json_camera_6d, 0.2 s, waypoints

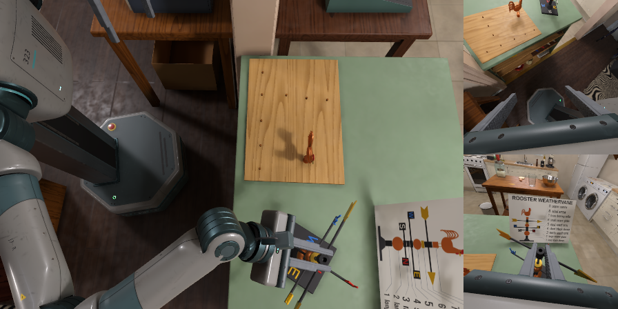R 191 218 621, 81 33 48, -22 94 -28, 20. L -268 -350 808, 19 66 73, -54 69 -49, 128. Base. Camera 1780, -6 -30 -95
{"right": {"position": [0.191, 0.218, 0.621], "rotation": [0.542, -0.121, -0.832, -0.217, 0.936, -0.277], "gripper": 0.020}, "left": {"position": [-0.268, -0.350, 0.808], "rotation": [0.823, 0.299, -0.482, -0.536, 0.690, -0.487], "gripper": 0.128}, "base": [0.000, 0.000, 0.000]}

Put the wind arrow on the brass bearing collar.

{"right": {"position": [0.193, 0.223, 0.639], "rotation": [0.542, -0.121, -0.831, -0.218, 0.936, -0.278], "gripper": 0.000}, "left": {"position": [-0.267, -0.351, 0.808], "rotation": [0.823, 0.299, -0.483, -0.536, 0.689, -0.488], "gripper": 0.128}, "base": [0.000, 0.000, 0.000]}
